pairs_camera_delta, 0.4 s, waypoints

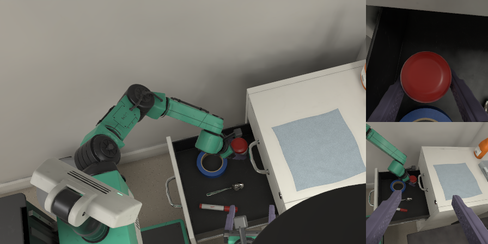R 161 208 1143, 19 -43 89, 97 -4 -23, 80. L 201 98 1773, 53 14 83, 43 80 -41, 61. Camera 2185, -9 -42 -90

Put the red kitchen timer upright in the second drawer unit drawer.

R: position x=+0 y=+0 z=+0 rotation rx=+0.1 ry=+0.0 rz=+0.0 | L: position x=+4 y=+16 z=+32 rotation rx=+0.1 ry=+0.1 rz=-0.1 grip=-10
